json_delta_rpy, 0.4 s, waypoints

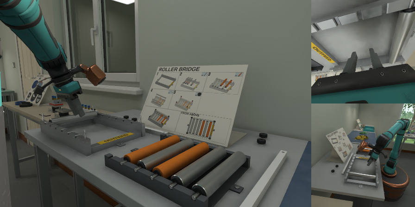R 592 361 90, 32 -14 -94, 32 95 -3, 35. Camera 14 -207 248, 91 39 -16, 39 -92 -1

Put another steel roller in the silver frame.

{"arm": {"position": {"x": -59.8, "y": -156.4, "z": 4.5}, "rotation": {"roll": -3.5, "pitch": 0.0, "yaw": -0.3}}}
